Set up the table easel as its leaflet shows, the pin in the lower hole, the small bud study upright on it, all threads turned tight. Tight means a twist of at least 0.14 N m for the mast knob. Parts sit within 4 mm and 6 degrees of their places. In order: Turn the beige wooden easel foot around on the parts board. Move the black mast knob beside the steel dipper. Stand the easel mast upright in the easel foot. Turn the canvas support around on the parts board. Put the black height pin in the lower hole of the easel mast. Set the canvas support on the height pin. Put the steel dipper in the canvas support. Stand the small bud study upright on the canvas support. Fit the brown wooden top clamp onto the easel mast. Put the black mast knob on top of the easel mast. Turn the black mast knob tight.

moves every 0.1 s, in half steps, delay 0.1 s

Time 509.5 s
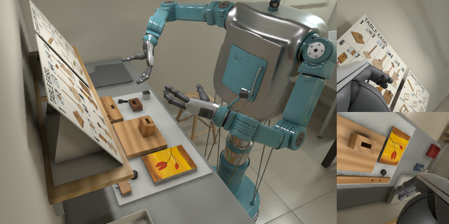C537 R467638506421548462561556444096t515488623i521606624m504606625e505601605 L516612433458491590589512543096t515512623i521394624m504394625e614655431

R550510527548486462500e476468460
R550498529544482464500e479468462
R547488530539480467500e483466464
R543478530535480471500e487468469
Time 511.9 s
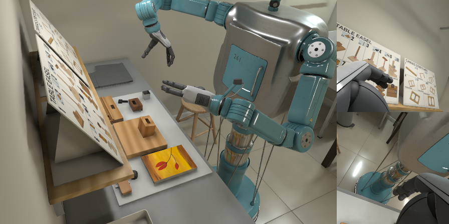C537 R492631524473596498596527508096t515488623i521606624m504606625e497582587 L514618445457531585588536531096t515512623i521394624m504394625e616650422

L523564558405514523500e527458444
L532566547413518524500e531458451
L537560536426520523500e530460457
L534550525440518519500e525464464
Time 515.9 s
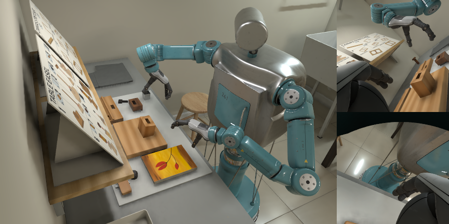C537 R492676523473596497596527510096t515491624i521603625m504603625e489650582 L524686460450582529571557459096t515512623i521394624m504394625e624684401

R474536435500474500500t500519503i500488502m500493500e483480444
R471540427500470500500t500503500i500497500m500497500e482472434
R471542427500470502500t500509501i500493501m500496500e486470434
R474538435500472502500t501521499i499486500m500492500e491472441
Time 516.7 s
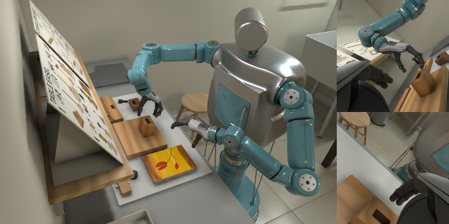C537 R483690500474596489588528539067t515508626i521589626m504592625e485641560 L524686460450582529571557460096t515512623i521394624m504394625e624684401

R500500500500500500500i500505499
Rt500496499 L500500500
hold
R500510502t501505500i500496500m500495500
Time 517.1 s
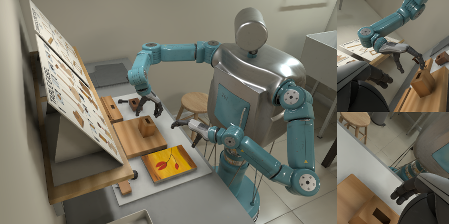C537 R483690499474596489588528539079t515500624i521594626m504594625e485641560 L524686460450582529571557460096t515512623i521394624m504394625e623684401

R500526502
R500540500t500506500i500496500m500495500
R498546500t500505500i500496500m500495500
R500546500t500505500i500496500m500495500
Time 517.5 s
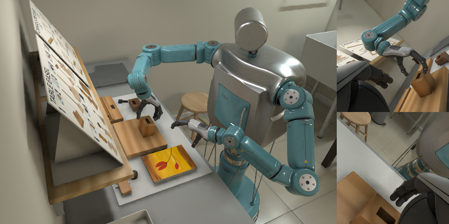C537 R483696500474596489588528539069t515505624i521590626m504589625e485643560 L524686460450582529571557459096t515512623i521394624m504394625e623684401

R500542500t500505500i500496500m500495500
R500532500t500505500i500496500m500495500
R500516500t500504500i500496500m500495500
Rt500504500i500495500m500495500
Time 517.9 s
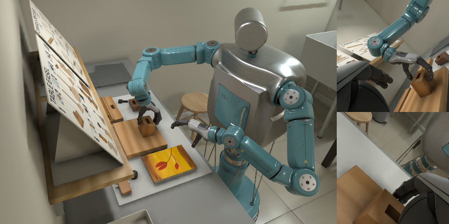C537 R483703500474596489588528539058t515511624i521585626m504583625e485647560 L524686460450582529571557459096t515512623i521394624m504394625e623684401

Rt500504500i500495500m500495500
Rt500504500i500495500m500499500
Rt500504500i500495500
Rt500499500i500499500
Rt501514498i500491499m500494499
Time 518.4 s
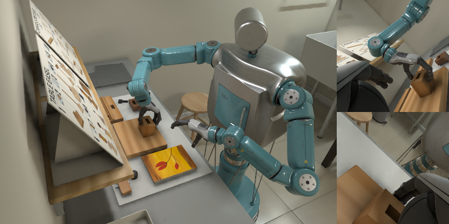C537 R483704500474596489588528539048t515516624i521579625m504579625e485648560 L524686460450582529571557459096t515512623i521394624m504394625e623684401

Rt502529493i500481496m500488497
Rt504541487i499473493m500484496
hold
Rt504541487i499472493m500483496
hold
R502494500t504541486
R504484502
R519474510500506500500
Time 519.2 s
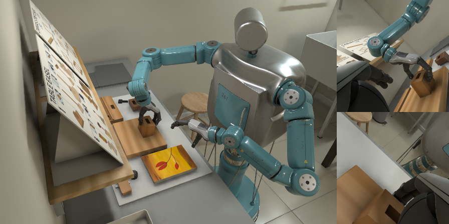C537 R483703500474596489588528539046t515516624i521577625m504578626e485648560 L524686460450582529571557460096t515512623i521394624m504394625e623684401

R548468521500516500500e499482532
R562472530498524500500
R555470531498532502500
R538476524498538502500
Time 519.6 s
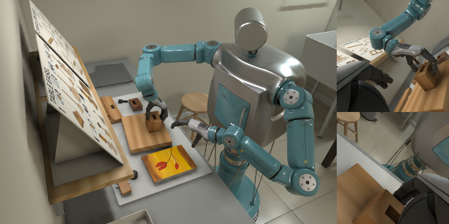C537 R492699505474596492592527528046t515516625i521577625m504578626e485646566 L524686460450582529571557459096t515512623i521394624m504394625e623684401

R525484516500540502500
R515492509500538502500
R510492503500538502500
R508492499500538502500
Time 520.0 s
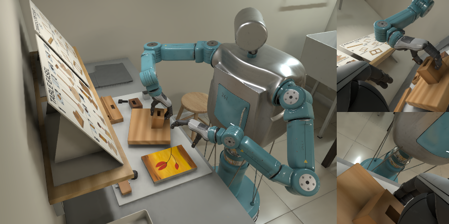C537 R497697508473596500596527501046t516516625i521577625m504578626e486645574 L524686460450582529571557459096t515512623i521394624m504394625e623684401

R509494495500538502500
R505494492500538504500
R503494490498538504500
R501492488498538504500
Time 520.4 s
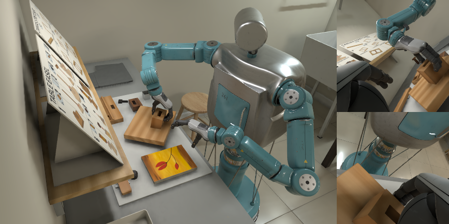C537 R498697507474596508593527474046t516516625i521577625m504578626e487646576 L524686460450582529571557460096t515512623i521394624m504394625e623684401

R499492488500538502500
R497492486502538504500e500492504
R497494486502538504500e500492502
R497494486500538502500e500494504
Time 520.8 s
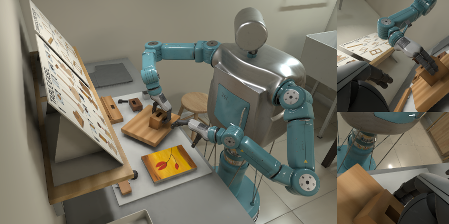C537 R497697505477596515581528449046t516516625i521577625m504578626e487646578 L524686460450582529571557459096t515512623i521394624m504394625e623684401

R495494487500538502500t502542485e500496504
R495492487502538502500e500496502
R495492487502538502500e500496502
R495494487500538502500e500496502
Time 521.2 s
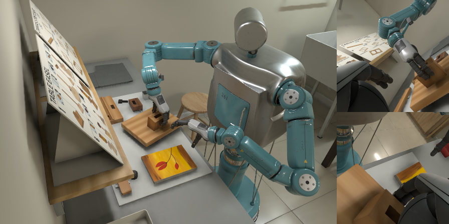C537 R496697503482596521564527428046t515516624i521577625m504578626e487645579 L524686460450582529571557459096t515512623i521394624m504394625e623684401

R491494489502538502500e500494502
R491492489502538502500e500496502
R491492491502538502500e500494502
R491494493502538502500e500496504
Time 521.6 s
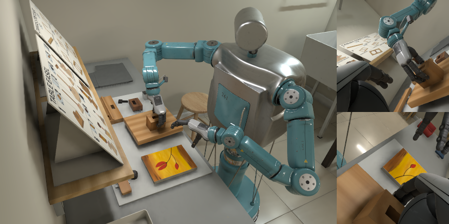C537 R495697500489596525541527413046t515516624i521577625m504578626e488645580 L524686460450582529571557459096t515512623i521394624m504394625e624683401

R489492493502538502500e500496504
R488492495502538502500e500496504
R486492497502538502500e500494504
R486494499504538500500e499496506
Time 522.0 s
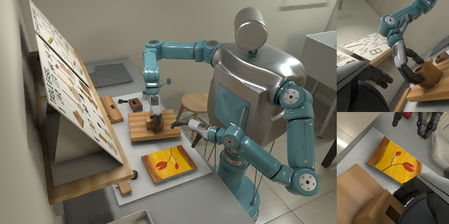C537 R492697499495596527515527405046t515516624i521577625m504578626e488645581 L524686460450582529571557460096t515512623i521394624m504394625e624684401

R486494501504538500500e500494504
R486492503504538500500e499494506
R486492503502538500500e499492506
R486494505502538500500
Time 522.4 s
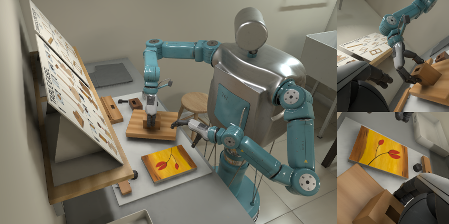C537 R489697500503596527488527405046t515516624i521577625m504578626e488645582 L524686460450582529571557459096t515512623i521394624m504394625e624684401

R486494505502538500500
R487494507504538500500
R489492509504538500500
R489492509502538500500
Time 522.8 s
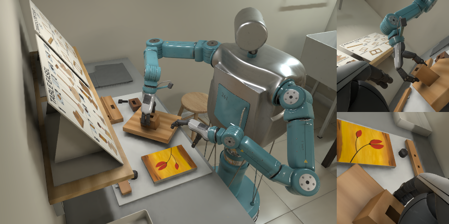C537 R487697501511596525462528412046t515516624i521577625m504578626e489644583 L524686460450582529571557459096t515512623i521394624m504394625e623684401

R489492509502540500500
R489494511502538500500
R491494511502538498500
R491496513502538498500
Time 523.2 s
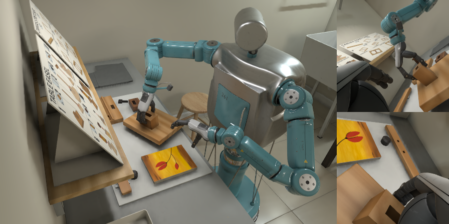C537 R484697503517596521438527426046t514516624i521577625m504578626e489644585 L524686460450582529571557460096t515512623i521394624m504394625e623684401

R491500513502538498500
R493502513502538498500
R495504514502538498500
R497506514502532498500e500498502
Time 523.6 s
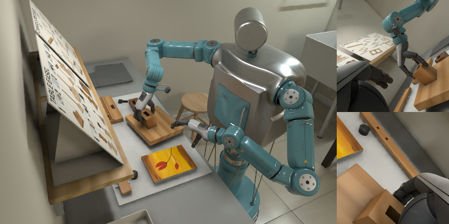C537 R483699506523596515420527446046t514516624i521577625m504578626e489645586 L524686460450582529571557460096t515512623i521394624m504394625e624684401

R497508510502522498500e500498502
R498508504502512498500e500504502
R500512502502506498500e500506500
R500510500e498502498
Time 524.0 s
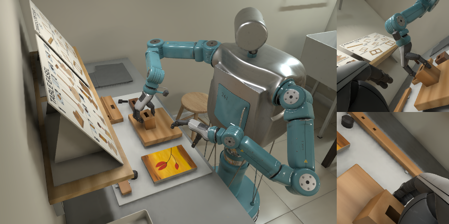C537 R482702508525596512413528459046t514517624i521577625m504578626e490646586 L524686460450582529571557459096t515512623i521394624m504394625e624684401

hold
hold
hold
hold
R502502500496500500500t502522496i500486498m501491498
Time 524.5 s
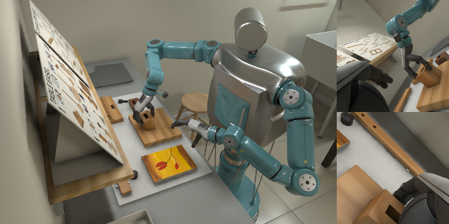C537 R482703508525596512413528459046t515517624i521578625m504578626e490647586 L524686460450582529571557460096t515512623i521394624m504394625e623684401

Rt499500500i500499500m500499500
R502500502496502498500t500499500i500501500m500501500
R502502502496502498500t500499500i500501500m500501500
R502502502496502498500t500499500i500502500m500502500
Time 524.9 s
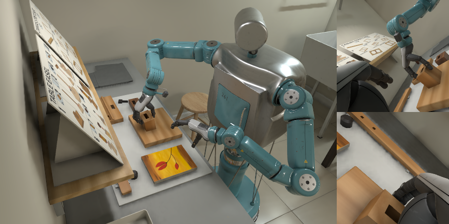C537 R482703507526596509413527459050t514514625i521579626m504580626e490647587 L524686460450582529571557460096t515512623i521394624m504394625e623684401

R500498502496500498500t500498500i500502500m500503500
R500482502500500500500t500491499i500508499m500508499
R500460500504498502500t501488499i500513499m500512499
R500440504t501488500i500513500m500512500
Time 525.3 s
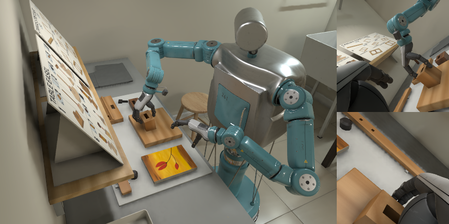C537 R482701508526596508413527459060t514510624i521585625m504585626e491646588 L524686460450582529571557460096t515512623i521394624m504394625e623684401

R497428508498500502500t501493500i500506500m500506500
R495434512494500501500i500500501m500501500
R495446512492500501500i500498500
R497470508
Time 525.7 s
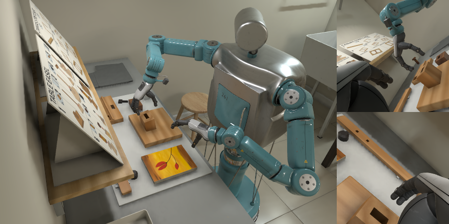C537 R481687509525597506413525458077t515501624i521593626m504593625e491642590 L524686460450582529571557459096t515512623i521394624m504394625e623684401

R500490502t500500501
Rt500501500
R500500500
R500500498t500497500i500504500m500503500 L502498496
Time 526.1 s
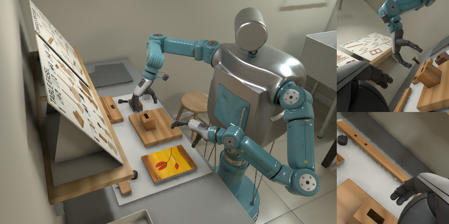C537 R481685510525597504413525458076t515501624i521592625m504593625e491640592 L524686460450582529571557460096t515512623i521394624m504394625e623684401

R497504484502492502500t500493500i500507500m500506500 L510492479
R497510468501482506500e489498471 L518486455
R497516449503472508500t500496500 L528478432
R494518439505466511500 L536472419
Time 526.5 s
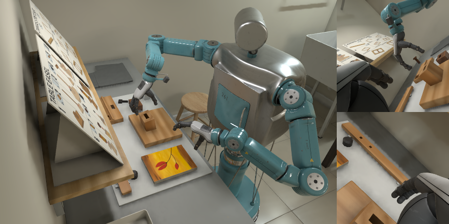C537 R481686505522597508416523451089t515495624i521599625m504598625e490640589 L527684454450582529571557459096t515512623i521394624m504394625e627680398

R494520435505464511500 L538470411
R496520435503464510500 L538472413
R496520435503464512500 L531476429
R494520435503464512500 L521484450500502500500
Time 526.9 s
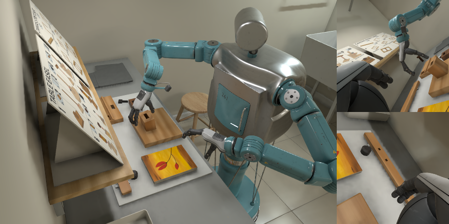C537 R480690492511598515430519431090t515494624i521599625m504599625e487642577 L535678436450582528571557459096t515512623i521394624m504394625e642663391

R494520437501464512500 L510492475
R494520437501464512500 L505498492
R496518437499464512500
R496520437499462512500e498504454 L500500500
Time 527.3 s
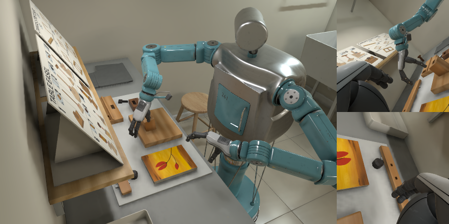C537 R478695478498598518450515415090t515494624i521599625m504599625e485645565 L537677431450582529571557459096t515512623i521394624m504394625e647658390

R496520437499462512500
R494518437497464512500
R494520439495464512500
R494520439495464512500
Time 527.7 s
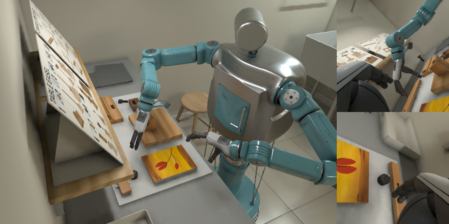C537 R476699465485598515474510404090t515494624i521599625m504599625e485646555 L537677431450582529571557459096t515512623i521394624m504394625e647659390

R496520439495464512500
R496520439495464512500
R494520439493464509500
R494520439493464509500
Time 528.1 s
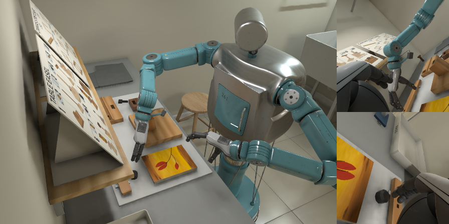C537 R475703451475597506500506400090t515494624i521599625m504599625e487649546 L537677431450582529571557459096t515512623i521394624m504394625e647659390

R493520441491464509500
R493518443491464509500
R494516453493470507500
R495512465495478508500
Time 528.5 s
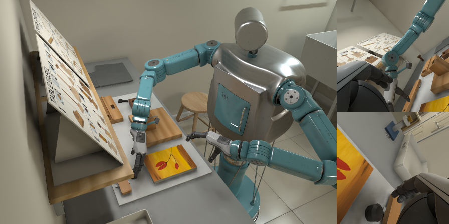C537 R474707439469595493525501403090t515494624i521599625m504599625e490653536 L537677431450582529571557459096t515512623i521394624m504394625e647659390

R498506482
R501502494498496502500
R500500500
hold
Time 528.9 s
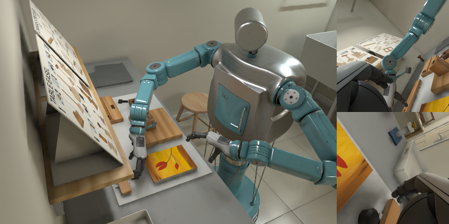C537 R473708435467594489532500405090t515494624i521599625m504599625e493654532 L537677431450582529571557459096t515512623i521394624m504394625e647659390

R500502500t500503500i500497500m500498500
R500514500t500508500i500491500m500492500
R502528500t500512500i500488500m500488500
R502536500t500511500i500489500m500488500e506510497
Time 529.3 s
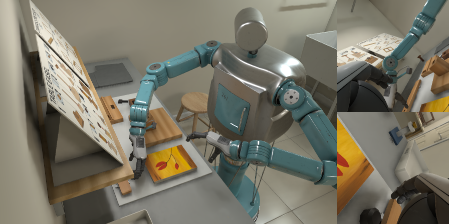C537 R473710435468594489532500405079t515499625i521593626m504594625e493655532 L537677431450582529571557459096t515512623i521394624m504394625e647659390

R500538500t500511500i500488500m500488500
R500536502t500511500i500488500m500488500
R502532502t500510500i500488500m500488500
R500516500t500510500i500488500m500488500
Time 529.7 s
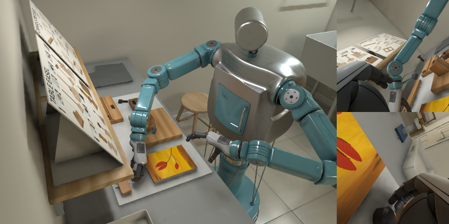C537 R473718435468594489532500405051t515513625i521578626m504579626e494658531 L537677431450582529571557459096t515512623i521394624m504394625e647658391

Rt500510500i500495500m500495500
R500500500t500510500i500494500m500494500
Rt500503499i500496499m500497499
Rt501515496i500486497m500492498
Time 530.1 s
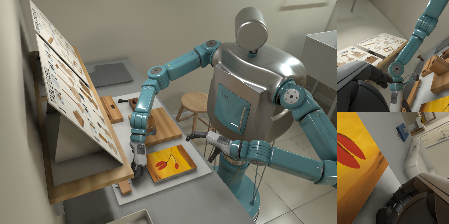C537 R474719435467594489532500405032t515523625i521570626m504570626e495659531 L537677431450582529571557459096t515512623i521394624m504394625e647658390

Rt503528490i499478493m501488496
Rt503533488i499477492m501488496
R500500500
R500498500t502527491i500480494m500490497
